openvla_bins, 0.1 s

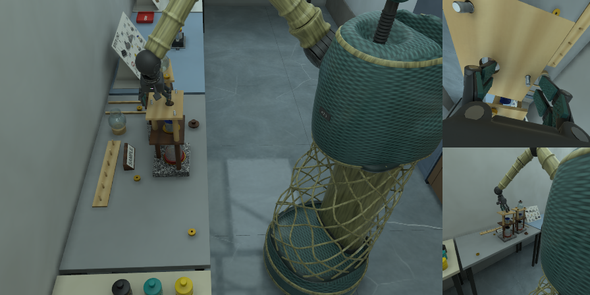R -256 -190 1477, -4 42 91, -100 2 -5, 83. Base. Camera 1972, 2 -72 -69

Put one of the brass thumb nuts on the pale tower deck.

128 123 121 128 128 128 190 128 128 128
